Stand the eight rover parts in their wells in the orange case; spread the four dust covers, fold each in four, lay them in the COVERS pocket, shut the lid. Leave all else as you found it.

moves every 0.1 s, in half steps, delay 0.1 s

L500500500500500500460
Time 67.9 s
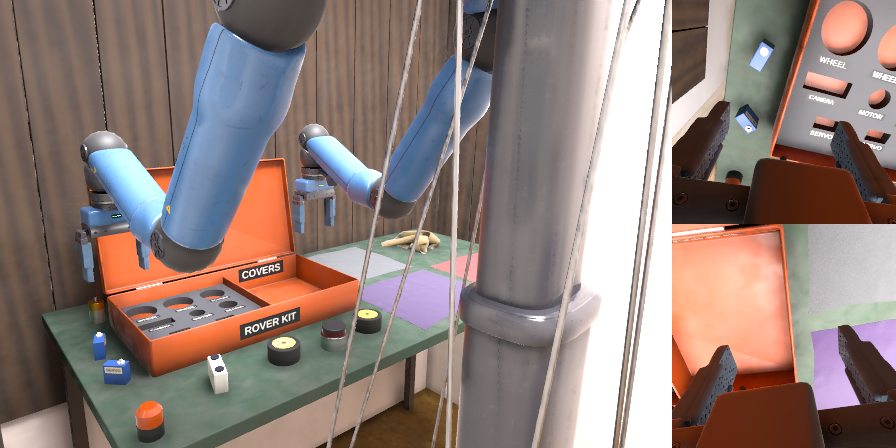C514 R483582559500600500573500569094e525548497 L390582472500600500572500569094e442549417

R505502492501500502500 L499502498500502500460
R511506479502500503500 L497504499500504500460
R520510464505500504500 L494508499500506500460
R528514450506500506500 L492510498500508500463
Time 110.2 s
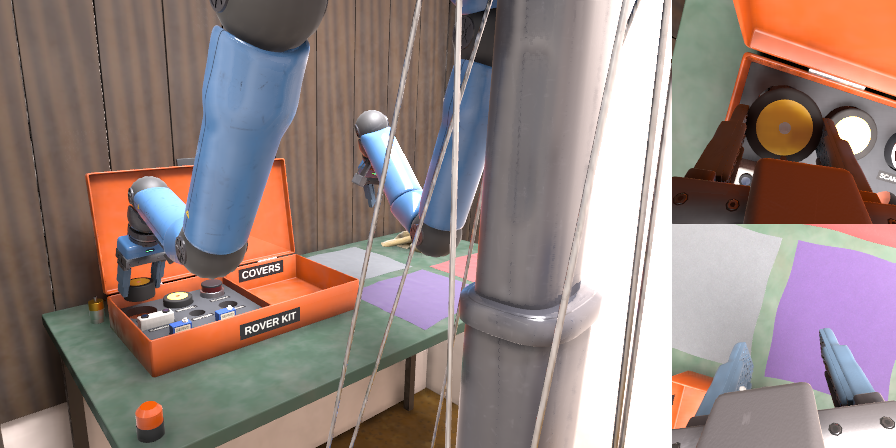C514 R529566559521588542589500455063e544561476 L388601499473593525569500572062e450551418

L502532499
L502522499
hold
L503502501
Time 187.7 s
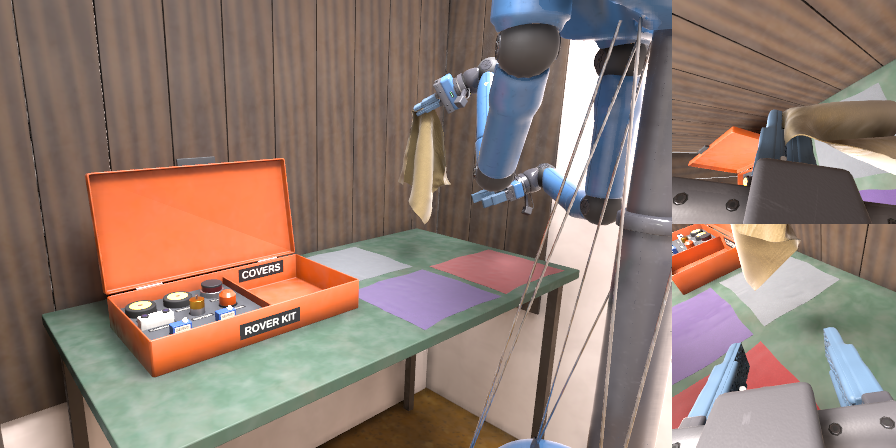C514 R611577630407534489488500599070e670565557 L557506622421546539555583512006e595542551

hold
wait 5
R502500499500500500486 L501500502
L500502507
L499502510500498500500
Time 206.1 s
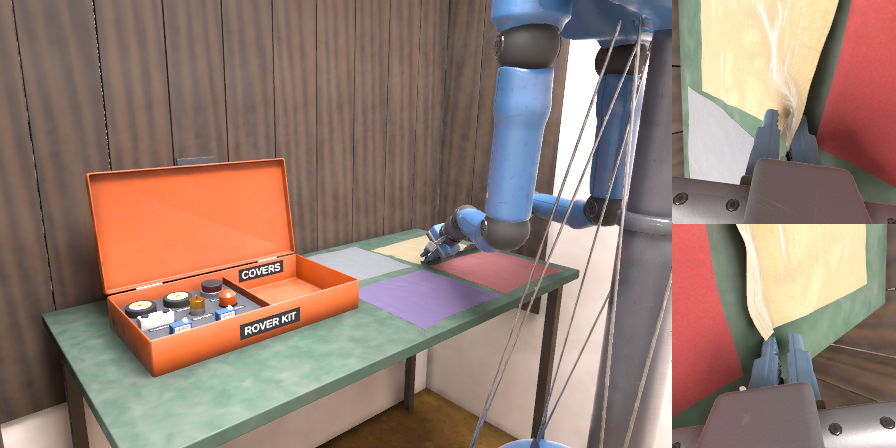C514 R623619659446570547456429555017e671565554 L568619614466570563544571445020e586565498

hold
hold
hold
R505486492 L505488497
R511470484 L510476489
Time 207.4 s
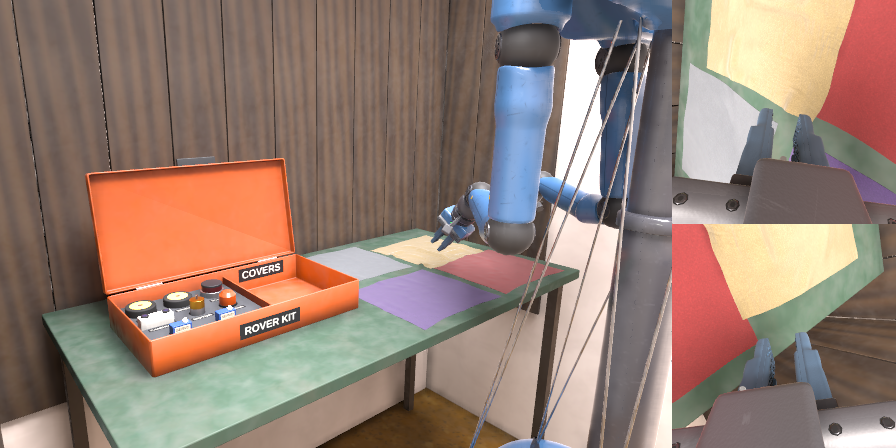C514 R630604649456577547468438571022e673564543 L575605604467577555558562448022e586565492

R512488478479528501500 L515488479492476479500
R512488478480528498500 L517488478492476479500
R512488478480528498500 L517488478491476482500
R511488479478528499500 L515488479491478482500
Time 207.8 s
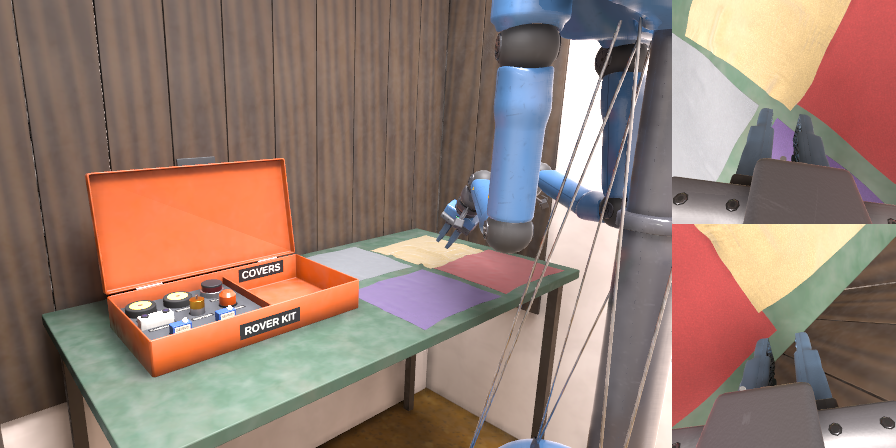C514 R633602644466584543485450585022e674564543 L578602599470585544576549457022e586565495

R511490479478528499500 L516488481490478480500
R511490479480528498500 L518488480490476480500
R511488477480528498500 L517488478491476482500
R511486477479528501500 L517488478491478482500
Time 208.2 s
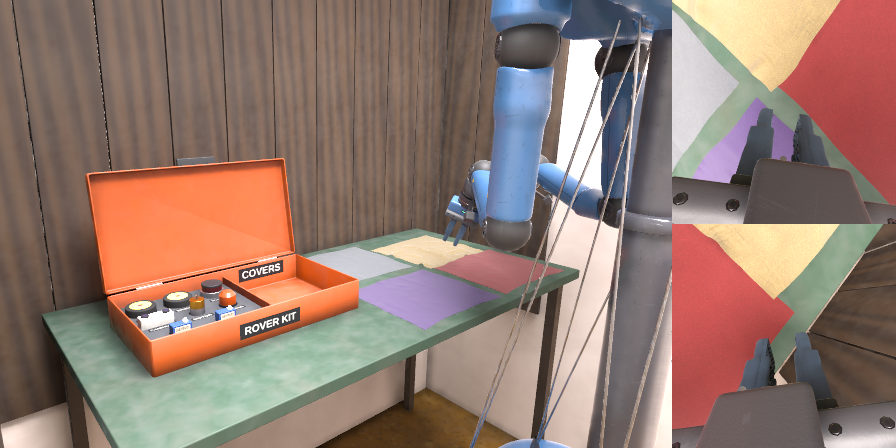C514 R636599640476590536505464593022e675564545 L582600594476591533589535469022e587565498

R511488477478528499500 L517486478491478482500
R510488478478528499500 L518486480493476481500
R510488478480528498500 L518488480492476479500
R511488479480528498500 L518488480491478482500
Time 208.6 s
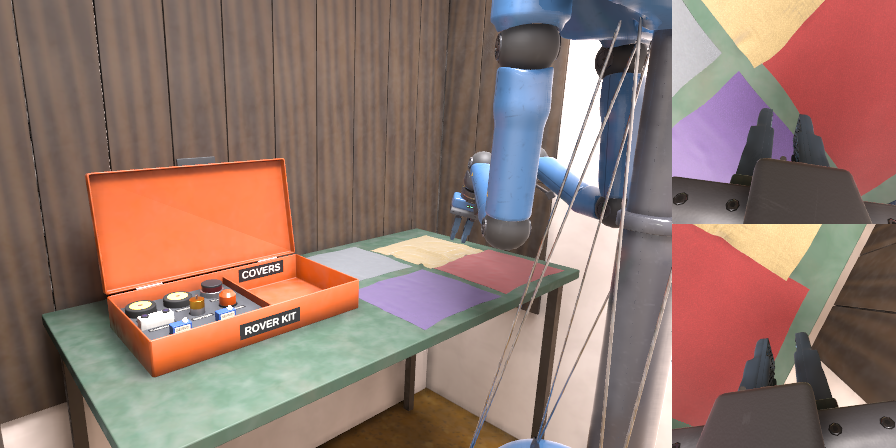C514 R638596634483595525526479594022e674565548 L586597589484596524597520484022e587565500

R508488479481526500500 L516488483492480484500
R509490480484522501500 L514490484493482485500
R507492484486518499500 L512492485493486488500
R506492487487516498500 L510492489495490491500
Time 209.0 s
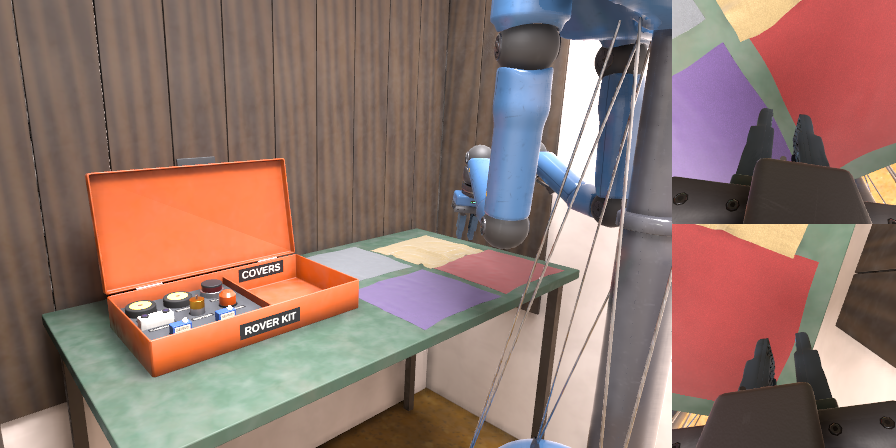C514 R640594630487598515544492589022e673565551 L590594585494598517600507499022e587565501

R504494491490512499500 L507494493498492492500
R503496493493508500500 L504496495499492494500
L502498496
hold
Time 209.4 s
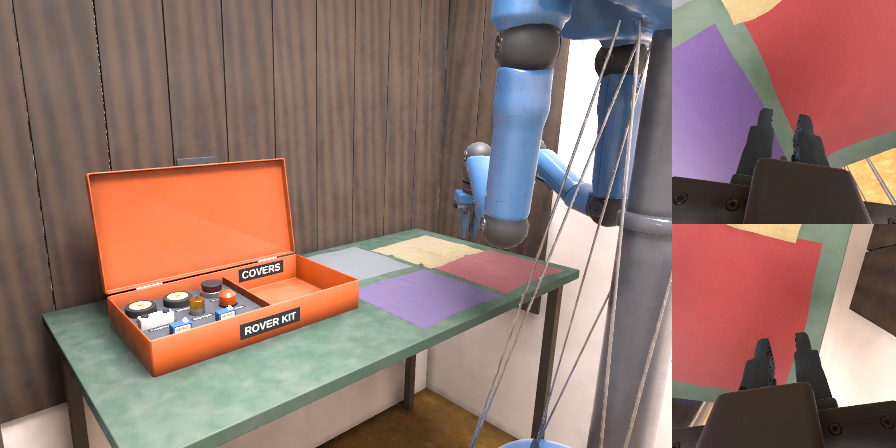C514 R641593627489599509553498585022e672565553 L591593584499599514600501506022e586565502

hold
hold
B496500500
B484500500
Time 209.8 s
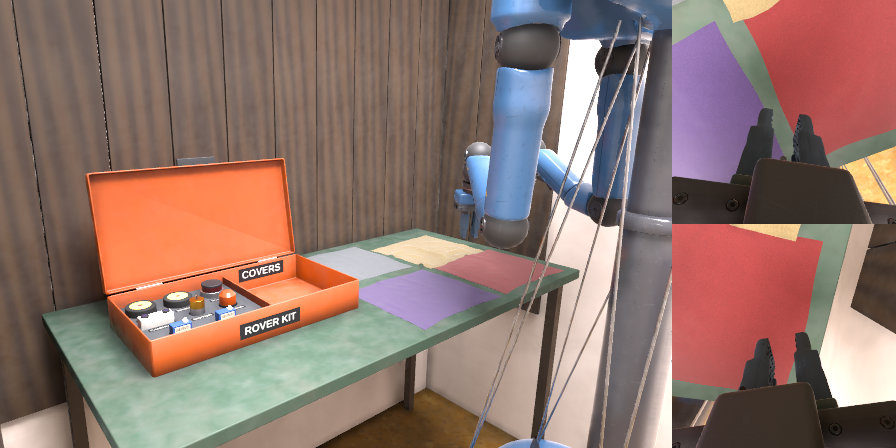C514 R641593627489599508553499585022e672565553 L592593583499599513600500507022e587565502

R502498496 B468500500
B456500500
B453500500
B458500500
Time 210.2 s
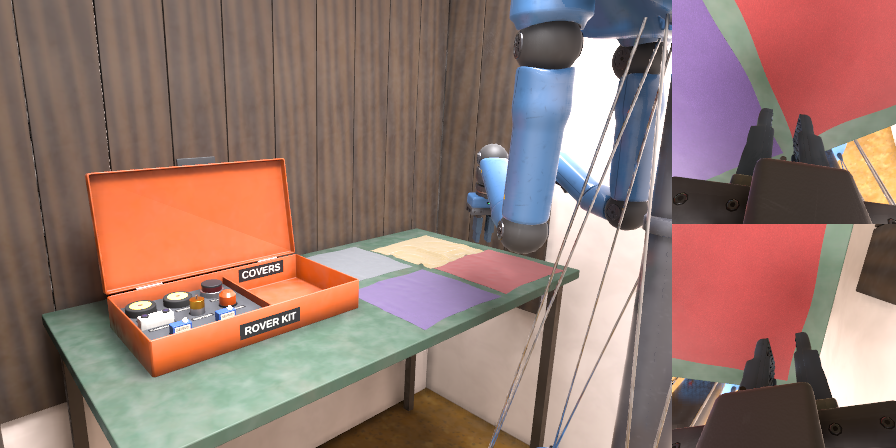C514 R650593616489599508553499585022e680565543 L601593572499599513600500507022e594565492

B470500500
B487500500
hold
hold
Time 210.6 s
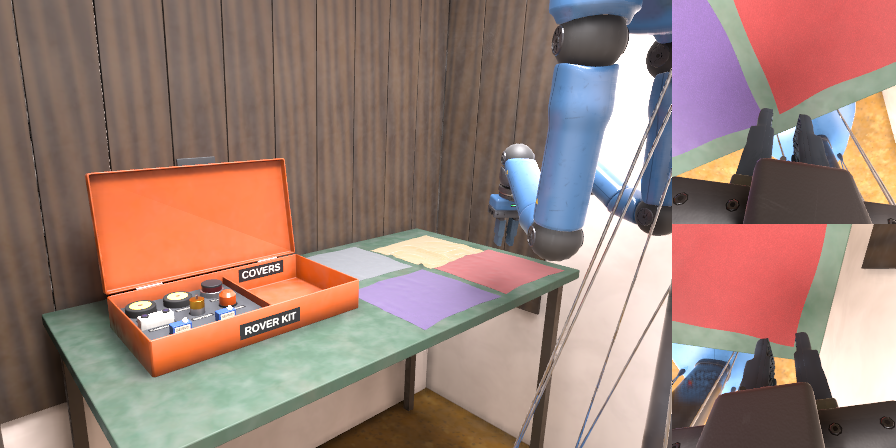C514 R658592606489599509553498585022e688565532 L609592562498599514600501507022e603565481

hold
L504496495500500500500
hold
hold
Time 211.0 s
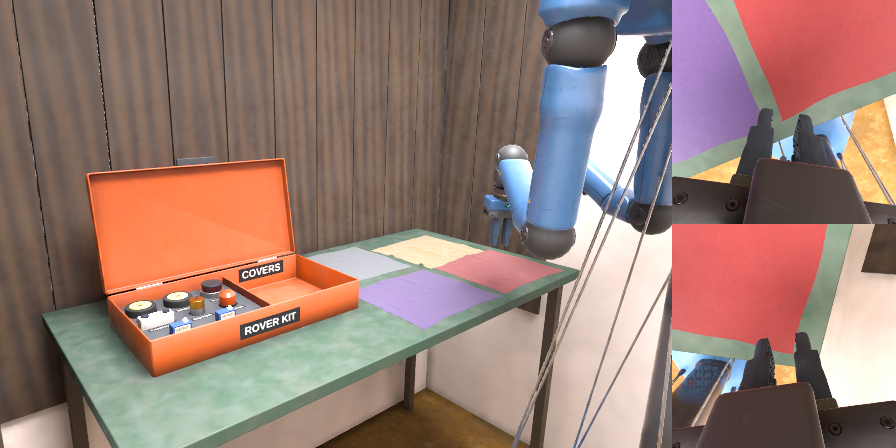C514 R657592607489599508553499585022e688565533 L607593564499599513600500507022e602565482

R497500502500502500500
R496502505
hold
R500500500500500500522 L500500500500500500522
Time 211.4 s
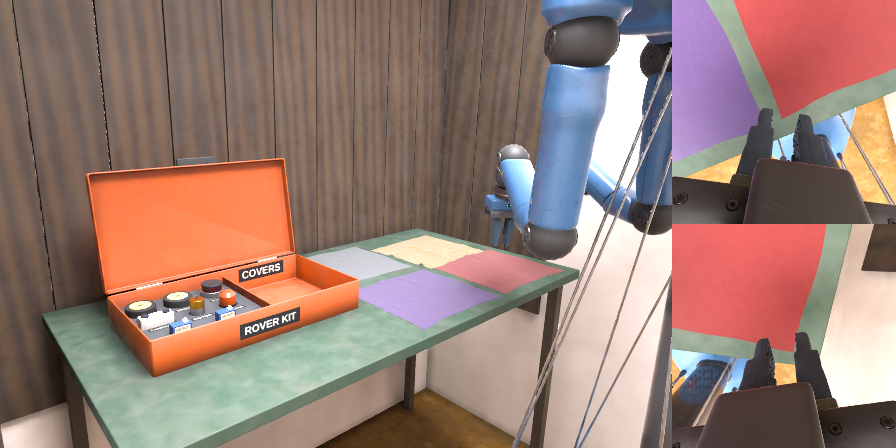C514 R657593607489599508553499585022e688565533 L607593564499599513600500507022e603565482

R502500496500494500500 L502500496500504500500
R506502494500488500500 L503502493500508500500
R507508493501482497500 L503506493498512501500
R509512495500476496500 L501510494497518502500
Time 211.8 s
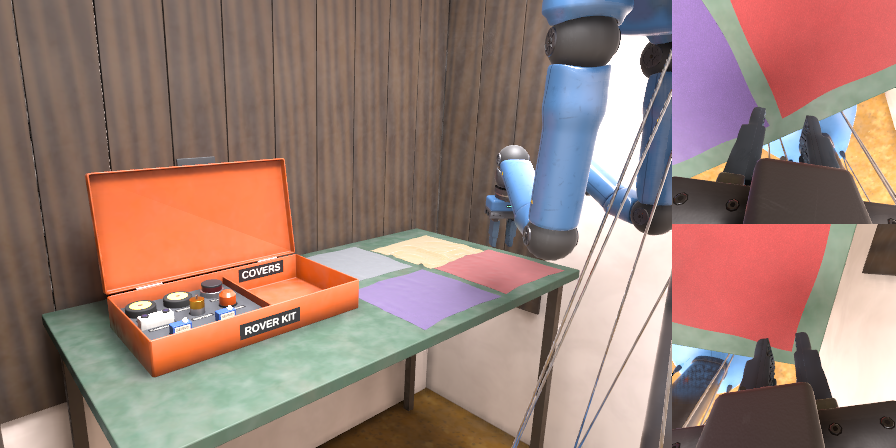C514 R658593607489599508548498588029e688565532 L608593563499599513600500502041e602565482

R509512495500472496500 L503512493497522502500
R512512493501468497500 L505514492497524502500
R513514490501466497500 L505514490496526500500
R513514490500468496500 L504514488496526500500
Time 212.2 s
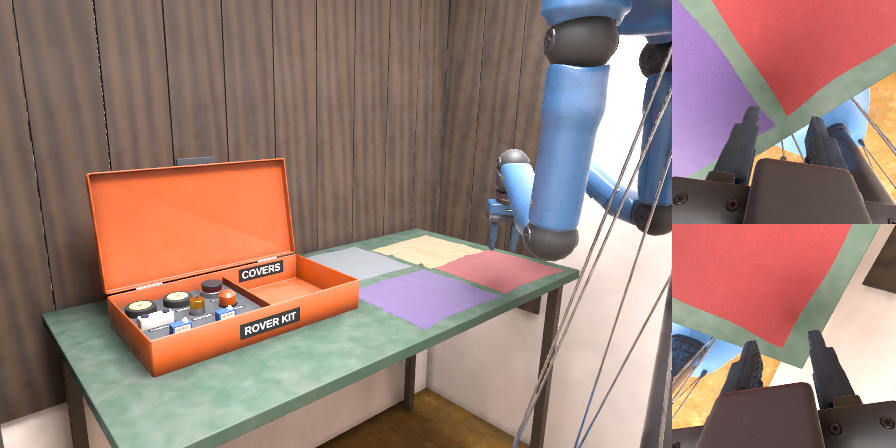C514 R660596605490599505527497596044e688565531 L609596562500599510599502485044e602565481

R512512493500468496500 L504514488497526502500
R512514493500468496500 L504514491498528501500
R512514493500468496500 L505514492498528501500
R512514493500468496500 L504514491497526502500
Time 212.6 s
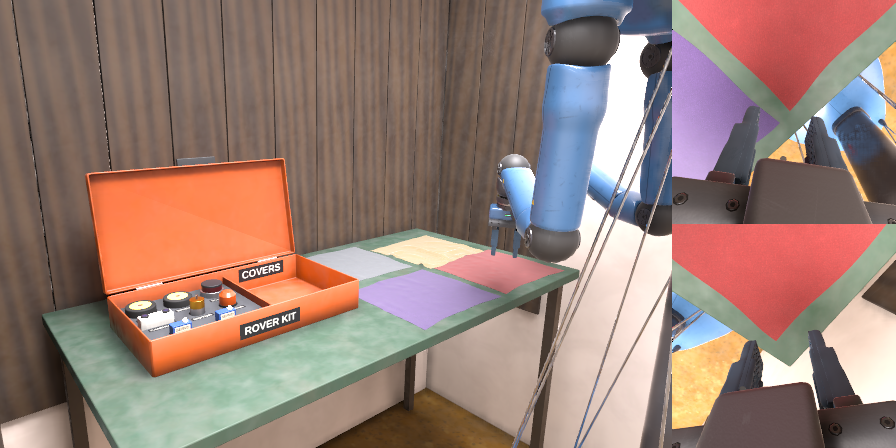C514 R663599603493600503502497600044e689565529 L609600559501600508593502464044e602565479

R512514493500468496500 L505514490496526500500
R513514490501468497500 L505514490496526500500
R513512490501468497500 L503512489497526502500
R512512493500468496500 L503512489497526502500
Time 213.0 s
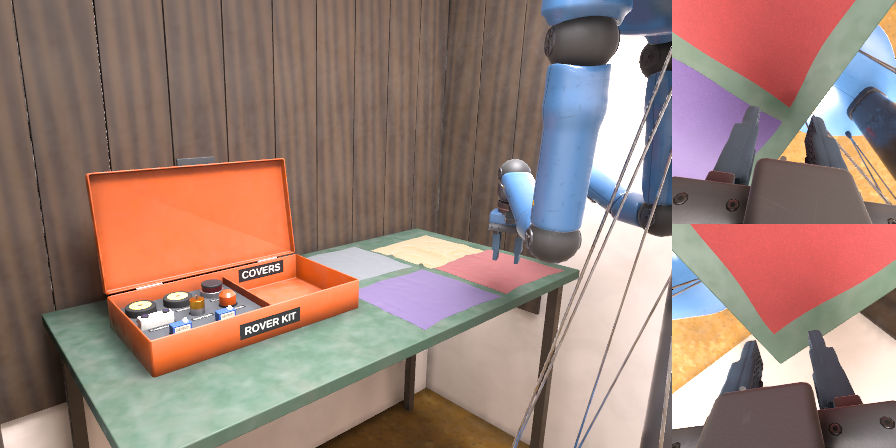C514 R665602601495600501477498597044e689565527 L610603557501600505584501446044e602565478

R512514493500468496500 L504514491497526502500
R512514493500468496500 L505512492497524502500
R510512494501470497500 L505510492497520499500
R509510495501474497500 L503508493497518499500
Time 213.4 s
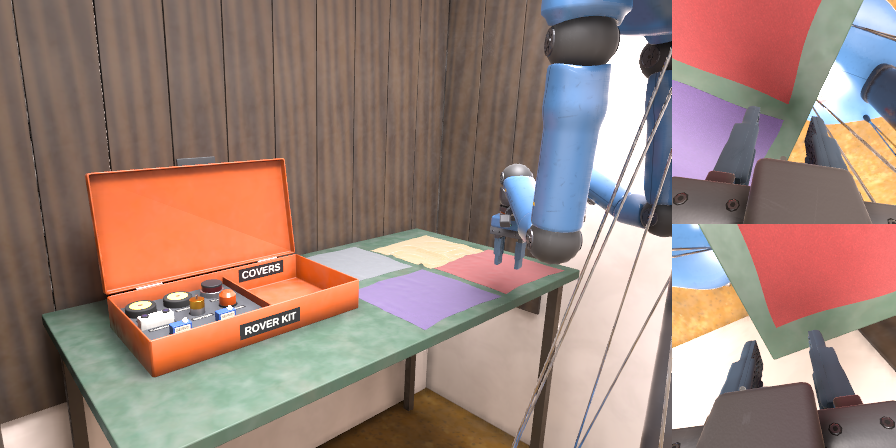C514 R668605600498600500453499588044e690564525 L611606555501600502572501431044e602565477

R509508495501480497500 L501508494498516501500
R507506496501484497500 L502506496498512501500
R505506497501486497500 L501504497498508501500
R503504498499490498500 L501504497500506500500
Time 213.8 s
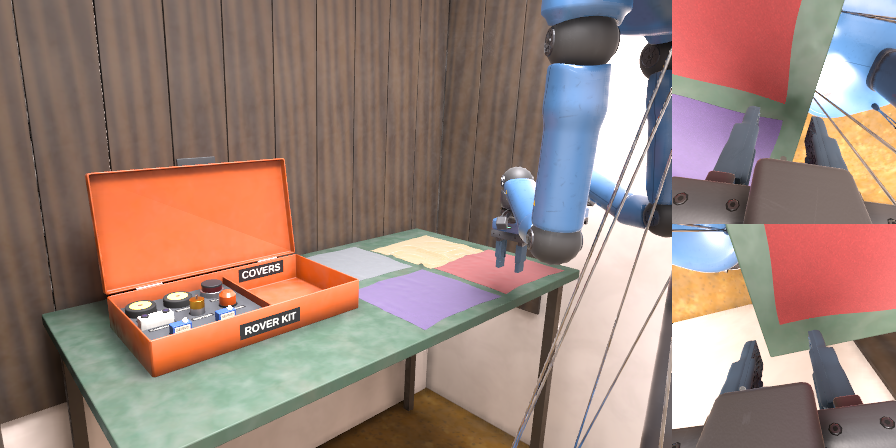C514 R670607599500600500440500580044e690564523 L612607554500600500564500424044e602565476

R502502499 L501502497500504500500
R502500499500498500500
hold
R500500500
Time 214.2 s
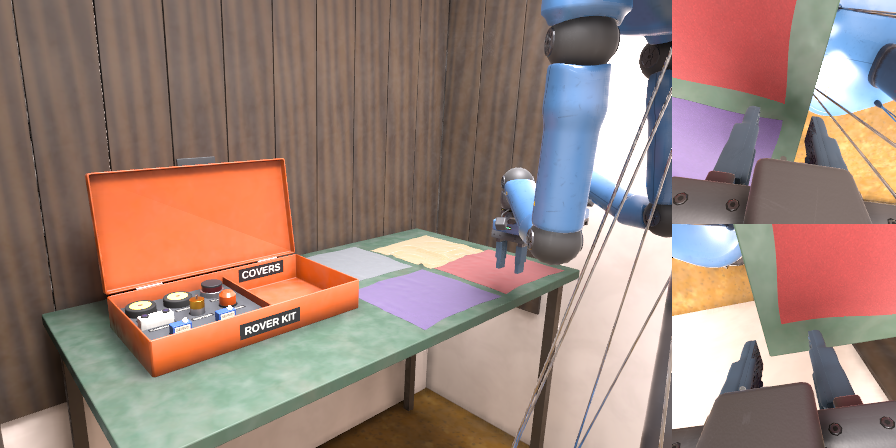C514 R670608599500600500437500578044e690564523 L612608554500600500563500422044e602565476

L500500500
R495510503 L499510506
R490520506 L498522508501500502500
R485526509 L497528511
R482530509 L497532511503500501500
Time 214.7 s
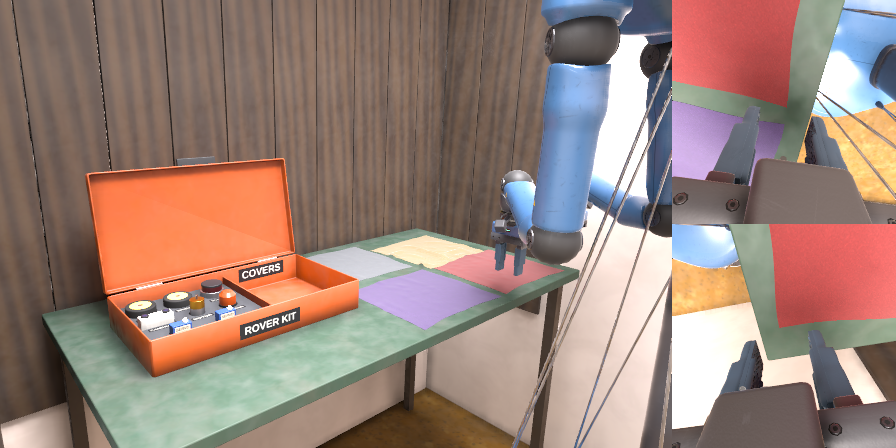C514 R669610599500600500437500578044e690564523 L612610555500600500563500422044e602565476

R482534509 L497534511504500502500
R485534509 L499536510
R490534506 L500534507
R495534503 L499532503
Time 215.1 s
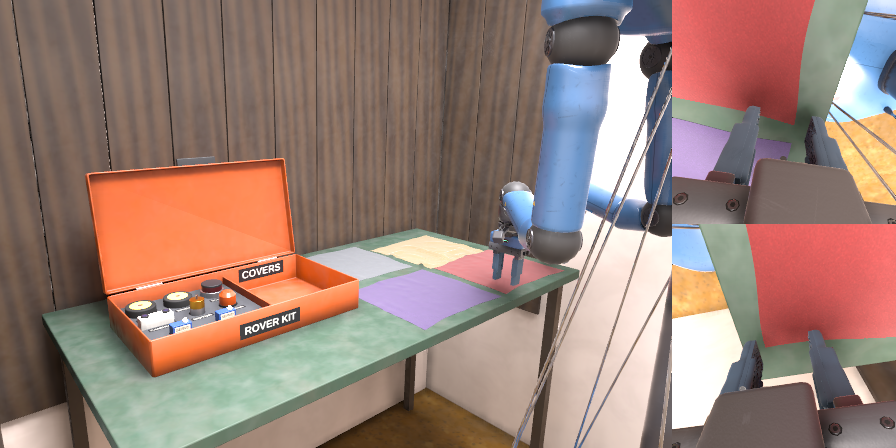C514 R665618601500600500437500578044e690564526 L611618557498600502563502422044e602565477

R498528501 L500526500
R500518500 L500518500
R499508498 L500508500
R501504497
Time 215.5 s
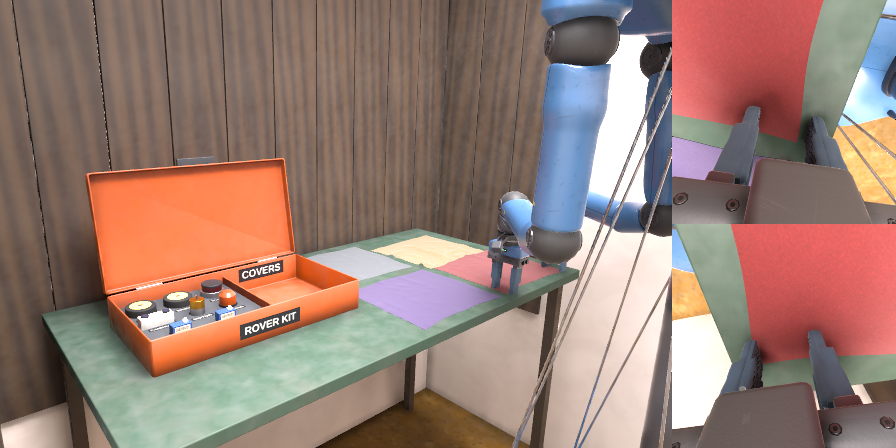C514 R665624602500600500437500578044e690564526 L611624557498600502563502422044e602565477

hold
hold
R502504499500502500497 L499504498500500500497
hold
R502504499500500500500
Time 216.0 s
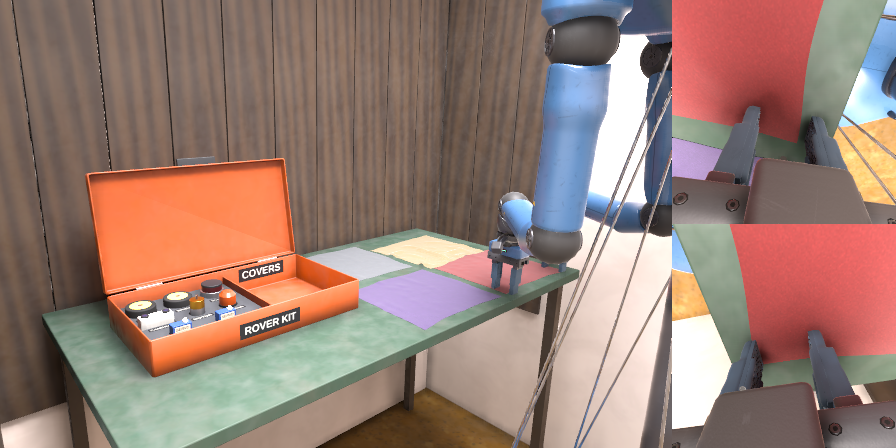C514 R665624602500600500438500578044e690564526 L611624557499600502563502422043e602565477

R500504500500500500497
L500502500500500500497
R500504500500500500497
L500504500500500500497
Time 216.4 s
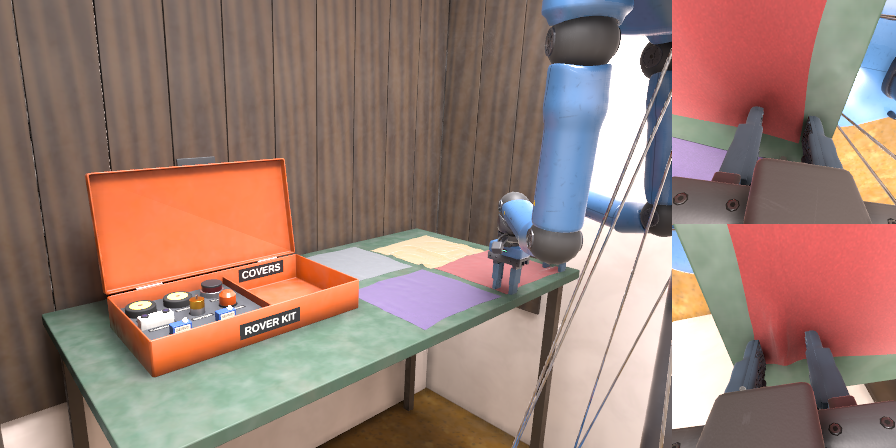C514 R665624602500600500438500578036e690564526 L611624557499600502563503422038e602565477

R500504500500500500497
L500502500500500500497
R500504500500500500497
L500504500500500500497
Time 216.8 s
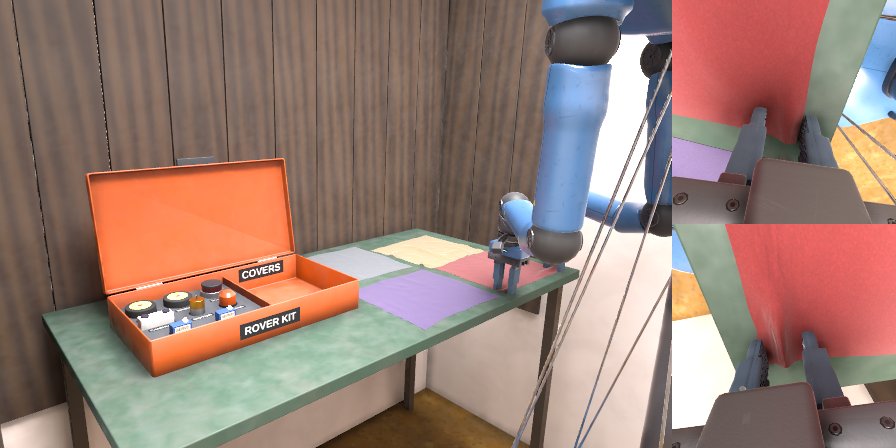C514 R665624602500600500438500578030e690564526 L611624557498600502563503422032e602565477

R500504500500498500497
L500502500500500500497
R500504500500500500497
L500504500498500501497
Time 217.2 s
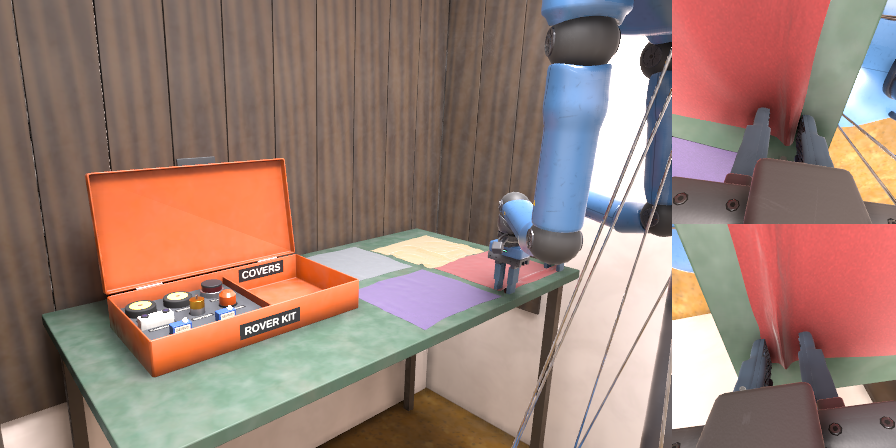C514 R665624602500600500437500578025e690564526 L611624557498600503563503422027e602565477

R500504500500500500497
L500502500499500498497
R500504500500500500497
L499504498500500500497
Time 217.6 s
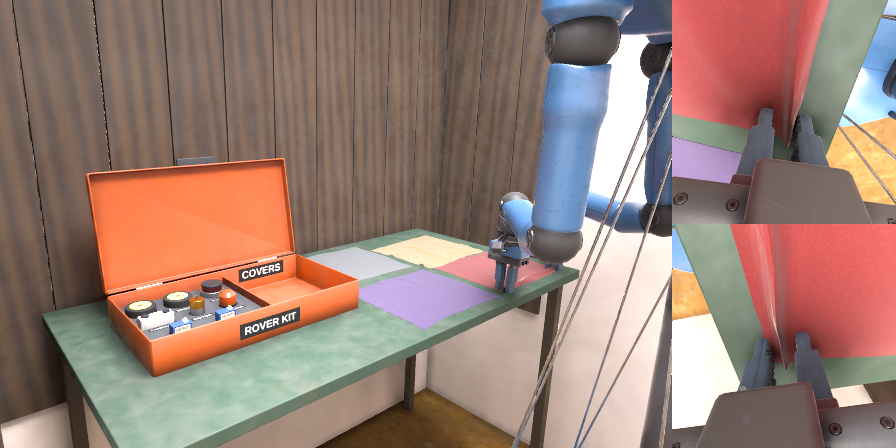C514 R665624602500600500437500578020e690564526 L611624558498600502563503422021e602565477

R500504500500500500497
L501504497499500498497
R502504499500500500497
L499504498498500501497
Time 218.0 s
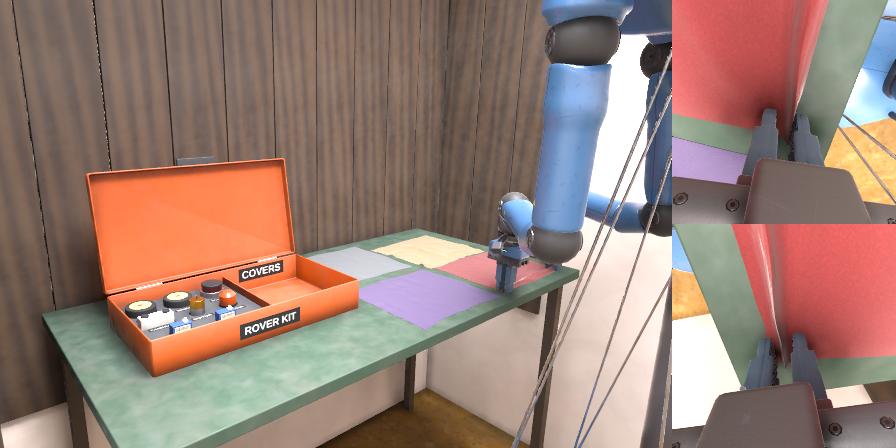C514 R665624602500600500437500578014e690564526 L611624557499600503563503422016e602565477

R500504500500500500497
L502504499499500498497
R500504500500500500497 L502504499499500498500
L499504498500500500497
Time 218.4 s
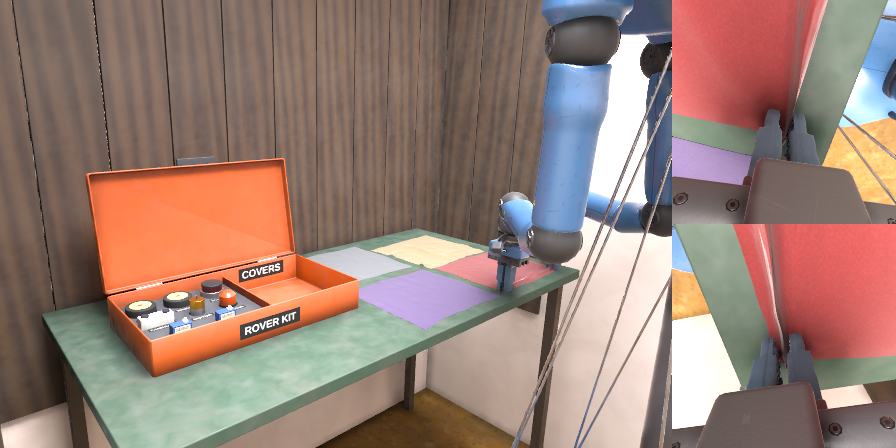C514 R665624602500600500437500578008e690564526 L611624558498600502563503422010e602565477

R500504500500500500497
L500504500498500501497
hold
hold
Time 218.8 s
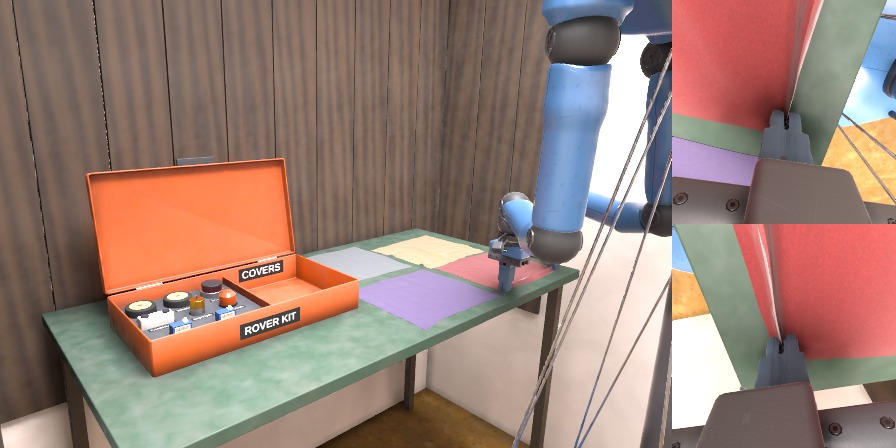C514 R665624602500600501437499578002e690564526 L611624557498600502563503422002e602565477

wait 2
L500504500499500498507
hold
L500504500500500500500
hold
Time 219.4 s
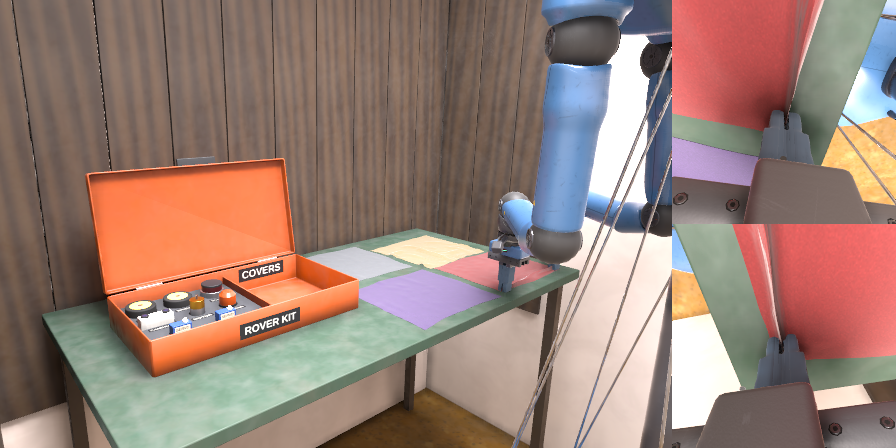C514 R665624602500600501437499578002e690564526 L611624557498600502563502422002e602565477

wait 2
L500504500500500500490
R501502497 L501502497
R508498490496500498500 L507498489496500498500
R516490481495500496500 L516490481494500494500
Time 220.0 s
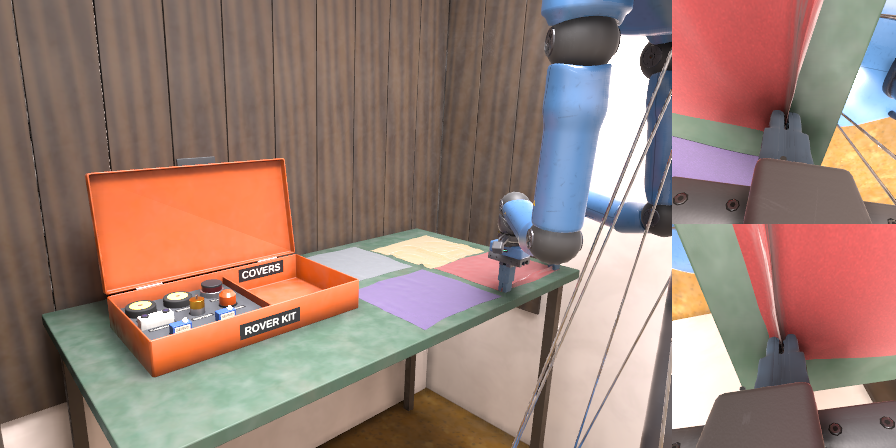C514 R665624601500600500437500578002e690564526 L611624557498600502563503422002e602565477

R519476477495500496500 L519476477493500493500
R516466481496500498500 L516464481494500494500
R505460497500500500500 L503456498497500499500
R491456515504500502500 L489456516502500503500
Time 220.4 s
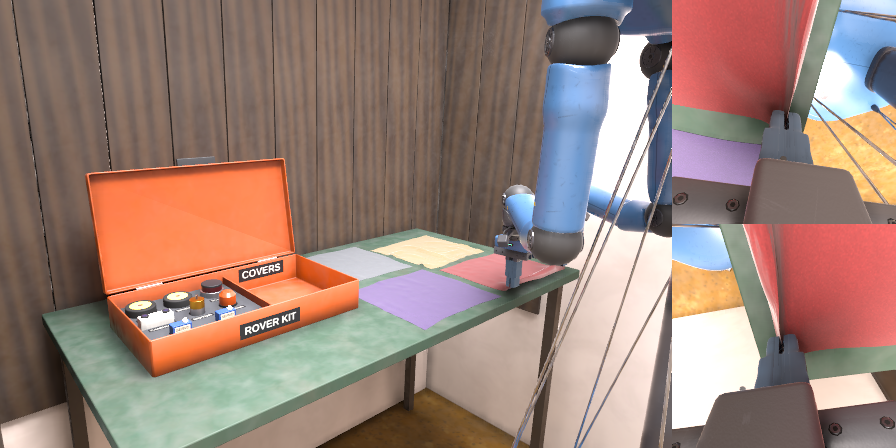C514 R668618597502600497437503578002e691564523 L615618553502600498563497422002e602565475

R482458528505500504500 L478460530505500504500
R478464532 L475464536
R474468535502500503500 L472468538502500503500
R473474536504500502500 L471474541
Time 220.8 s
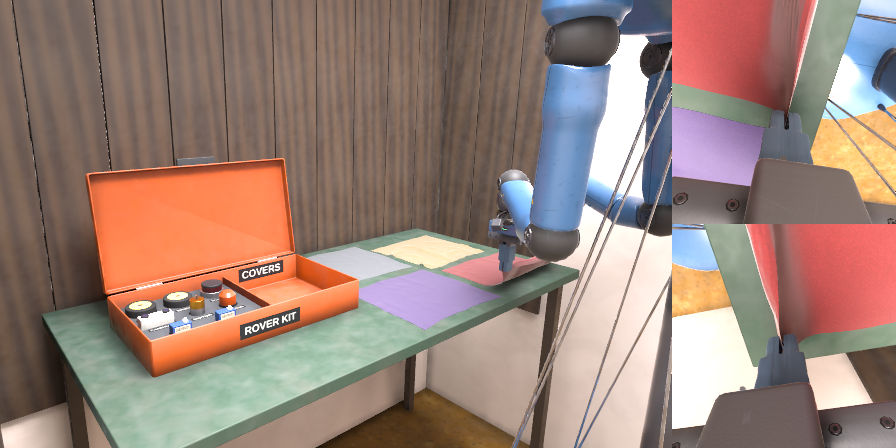C514 R664609603500600500437500578002e689565528 L610609560500600500563500422002e603565480

R472480538 L471480541504500502500
R471486541501500502500 L470486542
R471494541497500499500 L468496543497500499500
R472502538492500495500 L470502542492500495500
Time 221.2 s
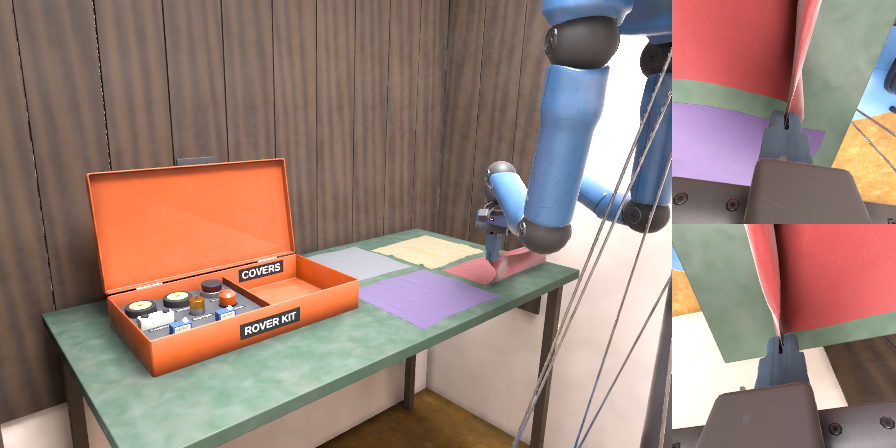C514 R658605612499600501437498578002e686565537 L604605569499600502563502422002e602564488

R472510538490500492500 L470510542490500492500
R474516537490500492500 L470516539490500492500
R475518536490500492500 L472518538491500494500
R477522535490500492500 L474520537493500493500
